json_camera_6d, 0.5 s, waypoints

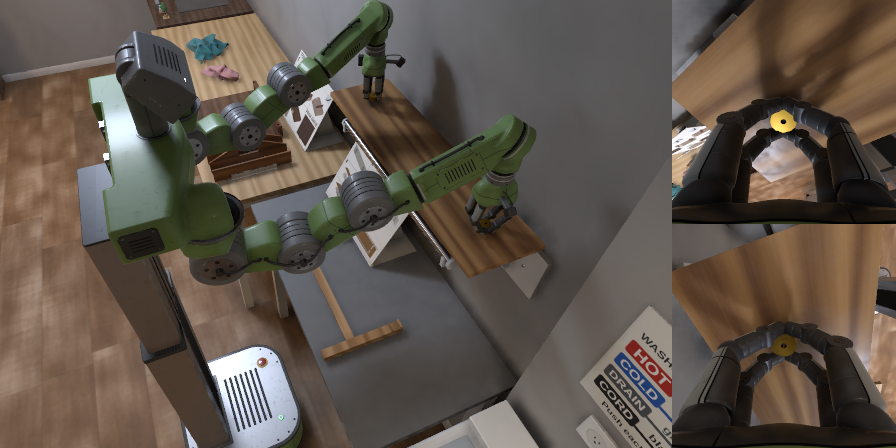R 353 1 1107, 4 67 74, -99 15 -8, 0, tips 19 -5 144, 18 7 144, -18 6 145, -18 -5 145. L 118 -405 1479, 3 66 75, -21 74 -64, 0, tips 20 4 144, 18 -6 144, -18 -5 144, -18 3 144. Base. Camera 2144, 0 -68 -74
{"right": {"position": [0.353, 0.001, 1.107], "rotation": [0.165, 0.729, -0.665, -0.986, 0.147, -0.084], "gripper": 0.000, "thumb": [0.019, -0.005, 0.144], "index": [0.018, 0.007, 0.144], "middle": [-0.018, 0.006, 0.145], "ring": [-0.018, -0.005, 0.145]}, "left": {"position": [0.118, -0.405, 1.479], "rotation": [0.976, 0.142, -0.163, -0.214, 0.735, -0.643], "gripper": 0.000, "thumb": [0.020, 0.004, 0.144], "index": [0.018, -0.006, 0.144], "middle": [-0.018, -0.005, 0.144], "ring": [-0.018, 0.003, 0.144]}, "base": [0.000, 0.000, 0.000]}

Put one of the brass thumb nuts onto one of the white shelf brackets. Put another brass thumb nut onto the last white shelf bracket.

{"right": {"position": [0.352, 0.002, 1.108], "rotation": [-0.818, 0.442, -0.368, -0.574, -0.597, 0.560], "gripper": 0.000, "thumb": [0.018, 0.004, 0.140], "index": [0.018, -0.005, 0.138], "middle": [-0.018, -0.011, 0.137], "ring": [-0.018, 0.012, 0.136]}, "left": {"position": [0.118, -0.404, 1.481], "rotation": [0.231, 0.723, -0.651, -0.973, 0.191, -0.132], "gripper": 0.000, "thumb": [0.018, -0.002, 0.141], "index": [0.018, 0.007, 0.137], "middle": [-0.018, 0.008, 0.137], "ring": [-0.018, -0.013, 0.136]}, "base": [0.000, 0.000, 0.000]}
